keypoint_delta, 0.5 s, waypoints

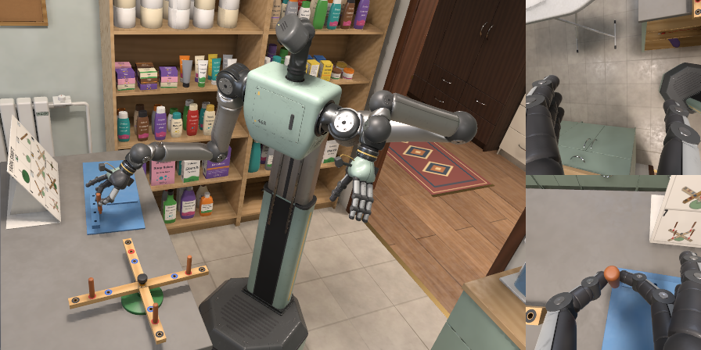R -449 1150 1411, -57 74 -35, -53 -1 85, 11, tips 0 -15 145, 23 86 142, 0 13 146, -23 88 140. L 356 801 1079, -21 91 -36, -30 29 91, 126, tips 0 76 145, 23 -74 147, 0 -74 147, -23 -74 147. Base. Camera 2151, 8 56 83, 99 -14 0

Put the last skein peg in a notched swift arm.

R574483409526502483529502458t500507498i500499501m500489496r500494503 L501500499500501500500501500 B500500500
